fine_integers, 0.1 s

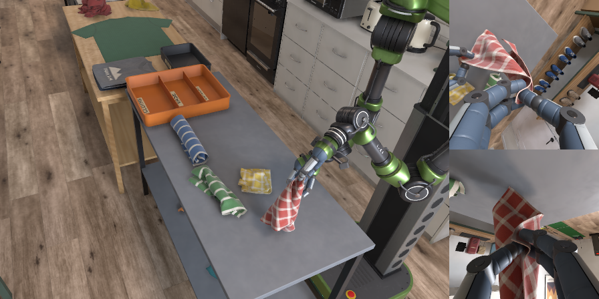R 528 -23 134, 61 43 -66, -69 71 -17, 0, tips 0 -3 145, 12 2 146, -12 4 147. L 579 35 300, 52 -3 -86, 76 48 44, 0, tips 0 1 140, 12 -6 145, -12 -4 144. Base. Camera 1160 633 1083, -35 -67 -65, -91 42 5
52815,-2308,13432,-9484,21012,1961,0,0,-331,14490,1152,218,14632,-1151,440,14719,57947,3493,29994,13512,22673,3427,0,0,112,14022,1151,-621,14459,-1152,-392,14397,0,0,0

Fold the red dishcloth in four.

52738,-2444,13505,-9678,21050,1889,40,0,2602,12453,1151,-2173,13193,-1152,-2161,13191,57944,3667,29991,13298,22750,3296,0,0,-1685,12886,1152,1261,13440,-1152,1180,13534,-1,15,5
